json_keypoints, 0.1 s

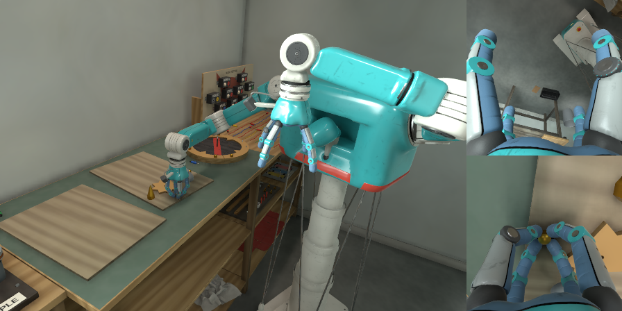R 443 -394 872, 0 -1 -100, -32 -95 1, 13, tips 0 -13 123, 13 0 124, 0 14 124, -13 0 124. L 484 125 1242, 0 0 -100, 0 -100 0, 126, tips 0 73 123, 73 0 123, 0 -73 123, -73 0 123. Base. Camera 986 507 1504, -62 -68 -40, -76 65 7
{"right": {"points": [442.3, -393.3, 991.8, 448.1, -378.7, 871.7, 437.6, -410.1, 871.9], "thumb": [0.0, -12.8, 123.5], "index": [13.5, 0.0, 123.5], "middle": [0.0, 13.7, 123.6], "ring": [-13.4, 0.0, 123.5]}, "left": {"points": [483.9, 124.7, 1362.1, 483.8, 51.6, 1242.1, 483.8, 197.7, 1242.0], "thumb": [0.0, 72.7, 123.1], "index": [72.8, 0.0, 123.1], "middle": [0.0, -72.8, 123.1], "ring": [-72.8, 0.0, 123.1]}, "base": [0.0, 0.0, 0.000]}

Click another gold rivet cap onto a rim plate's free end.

{"right": {"points": [442.1, -394.4, 1000.9, 445.7, -386.0, 880.8, 439.4, -405.0, 881.0], "thumb": [0.0, -0.3, 116.0], "index": [-5.0, 0.0, 112.6], "middle": [0.0, -4.8, 112.7], "ring": [2.0, 0.0, 113.5]}, "left": {"points": [484.4, 124.2, 1362.0, 484.4, 51.2, 1242.0, 484.4, 197.3, 1242.0]}, "base": [0.2, 0.0, 0.000]}
